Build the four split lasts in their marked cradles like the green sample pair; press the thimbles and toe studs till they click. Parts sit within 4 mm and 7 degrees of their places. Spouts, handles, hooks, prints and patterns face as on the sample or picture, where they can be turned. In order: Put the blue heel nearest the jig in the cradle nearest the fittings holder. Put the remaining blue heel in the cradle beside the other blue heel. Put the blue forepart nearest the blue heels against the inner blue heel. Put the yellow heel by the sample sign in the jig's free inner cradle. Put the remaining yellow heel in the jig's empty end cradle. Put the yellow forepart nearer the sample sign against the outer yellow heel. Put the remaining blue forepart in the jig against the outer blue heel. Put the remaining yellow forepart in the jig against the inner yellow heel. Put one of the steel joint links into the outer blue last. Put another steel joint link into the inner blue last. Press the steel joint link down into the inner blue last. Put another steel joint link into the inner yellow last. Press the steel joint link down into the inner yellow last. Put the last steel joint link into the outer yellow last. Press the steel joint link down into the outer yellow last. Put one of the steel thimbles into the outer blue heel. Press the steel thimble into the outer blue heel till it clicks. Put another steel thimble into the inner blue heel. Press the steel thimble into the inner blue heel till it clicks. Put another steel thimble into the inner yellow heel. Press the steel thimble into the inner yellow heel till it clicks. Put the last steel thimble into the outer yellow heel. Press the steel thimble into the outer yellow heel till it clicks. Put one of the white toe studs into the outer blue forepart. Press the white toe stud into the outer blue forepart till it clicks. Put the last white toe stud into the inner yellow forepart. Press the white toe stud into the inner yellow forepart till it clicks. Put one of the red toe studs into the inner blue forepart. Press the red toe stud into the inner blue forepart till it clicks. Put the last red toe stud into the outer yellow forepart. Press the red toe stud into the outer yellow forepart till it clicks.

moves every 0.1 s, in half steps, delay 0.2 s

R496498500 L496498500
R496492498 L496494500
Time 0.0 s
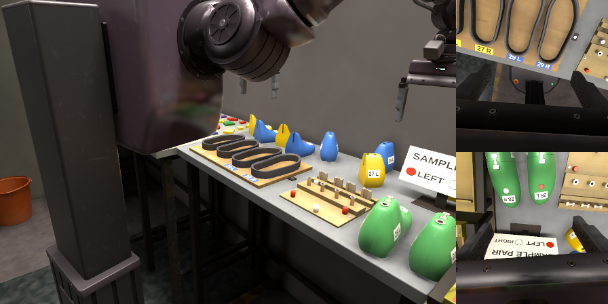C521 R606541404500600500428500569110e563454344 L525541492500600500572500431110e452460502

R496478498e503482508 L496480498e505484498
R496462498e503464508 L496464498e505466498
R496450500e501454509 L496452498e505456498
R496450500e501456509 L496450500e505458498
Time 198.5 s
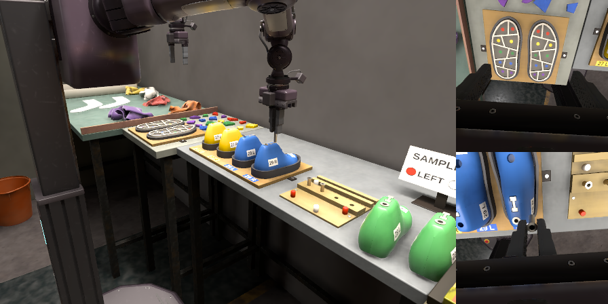C521 R535565474501600500559500419013e520472406 L448525605500600500558500419110e377444584

R437498567
R444500556e504492567
R459500539e500484552
R475498522e498488536
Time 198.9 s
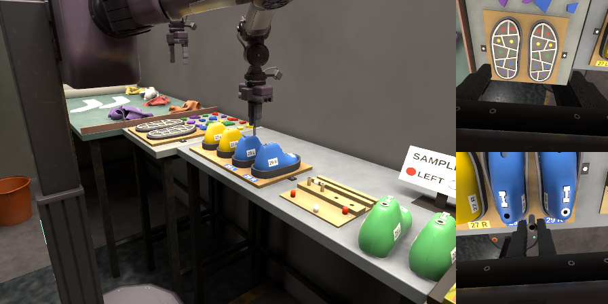C521 R521565490501600500560499420013e522470421 L448525606500600500558500419110e377444584

R488498508e499496519
Re500498506
hold
hold
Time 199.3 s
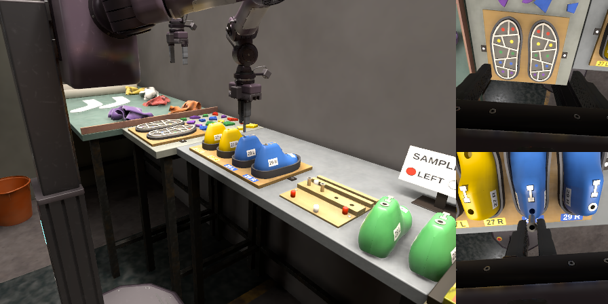C521 R515565497501600500560499420013e522468428 L447525606500600500558500419110e377444584

hold
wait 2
R501498498
hold
hold
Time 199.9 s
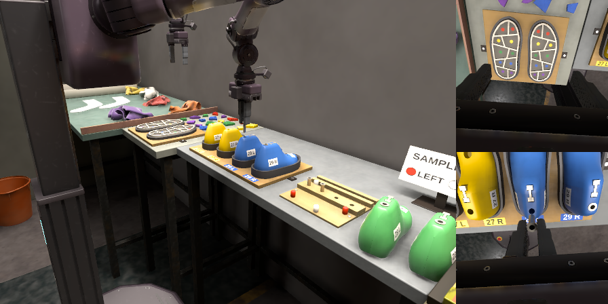C521 R515565497501600500560500420013e522468428 L447525606500600500558500419110e377444584

hold
R499502497
R499504497
R501508498499500502500
R500510500499502502500
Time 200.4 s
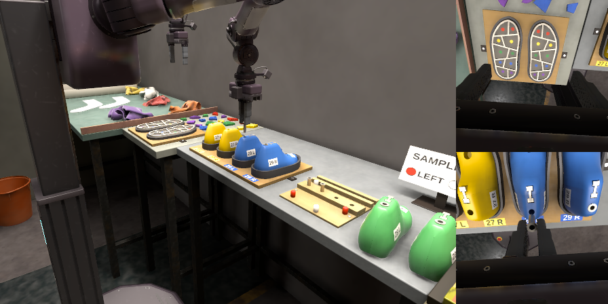C521 R515565497501600500560500420013e522468428 L447525606500600500558500419110e377444584

R500510500
R501508498
R501508498
R499510497
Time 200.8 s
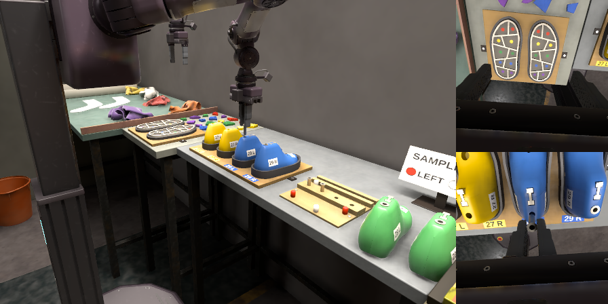C521 R515567497500600500559500419013e522469429 L448525606500600500558500419110e377444584

R499510497
R499510497
R499510497
R499512497
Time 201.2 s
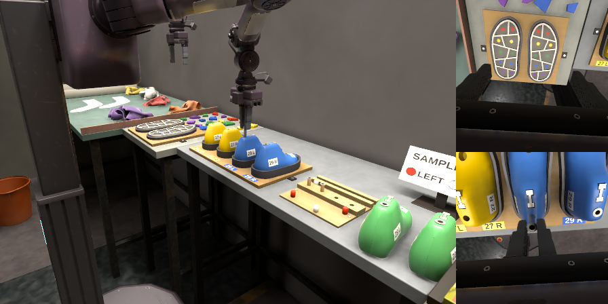C521 R516570497500600500559500419013e522470430 L447525606500600500558500419110e377444584

R499510497
R499510497
R499510497
R499510497
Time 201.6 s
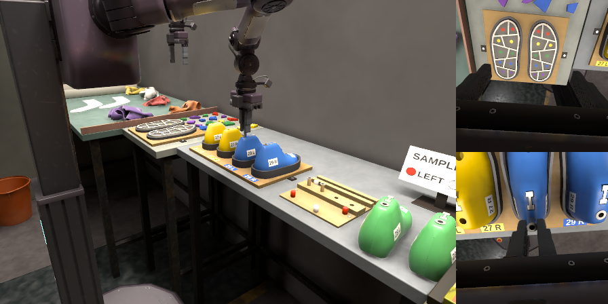C521 R516572497500600500559500419013e522471430 L448525606500600500558500419110e377444584

R499510497
R499510497
R499508497
R499506497
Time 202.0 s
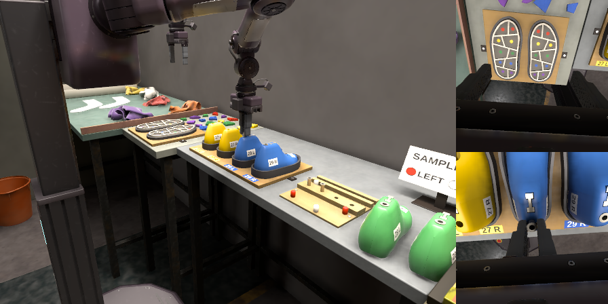C521 R516575497500600500559500419013e523473431 L447525606500600500558500419110e377444584

R499504497
hold
R499500497
hold
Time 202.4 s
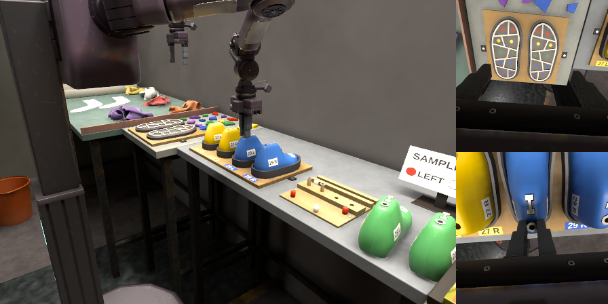C521 R516576497500600500559500419013e523474431 L447525606500600500558500419110e377444584

hold
R499498497498500499511
hold
hold
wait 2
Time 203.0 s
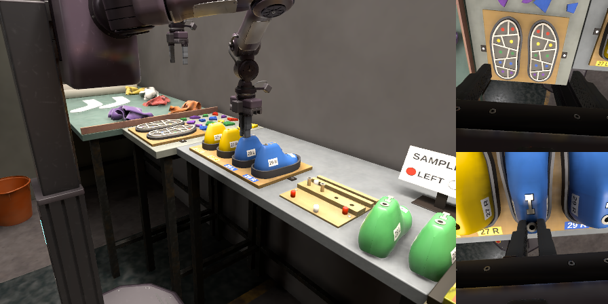C521 R516576497500600499559499419013e523474432 L447525606500600500558500419110e377444584

hold
R499494497
R499484497
R504482491
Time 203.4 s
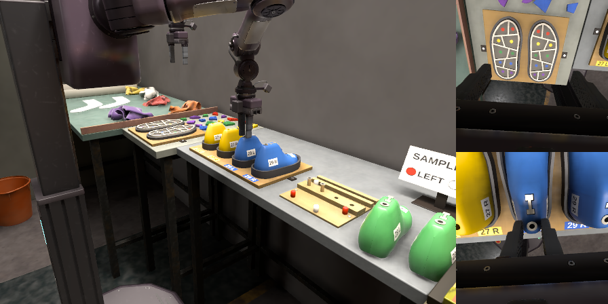C521 R516576497500600499559499419024e523473432 L447525606500600500558500419110e377444584

R510488481502500501500
R512500477
R509512484
R503518493
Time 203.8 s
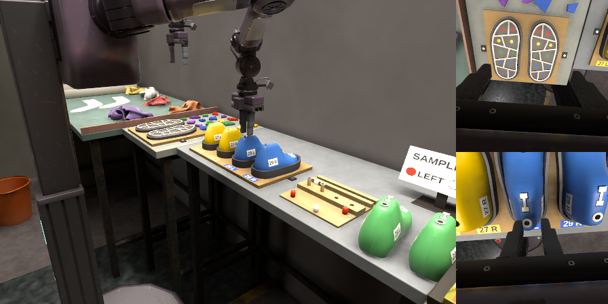C521 R517573495500600500559500419024e523472429 L447525606500600500558500419110e377444584

R499520497
R498520499
R499526497
R499528497
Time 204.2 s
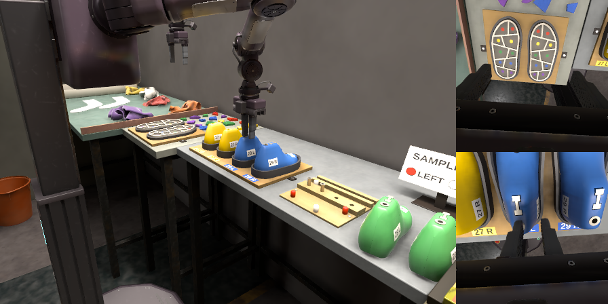C521 R518576494500600500559500419024e523474428 L447525605500600500558500418110e377444584

hold
hold
R499518497
R500506496
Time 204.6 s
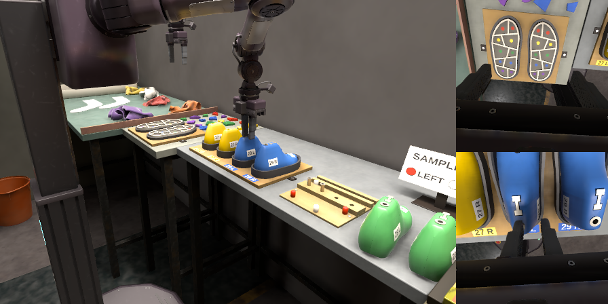C521 R518576494500600501559501419024e523474428 L447525605500600500558500418110e377444584

R503490493e499486497
R508476486
R522472468
R539478449501502498504
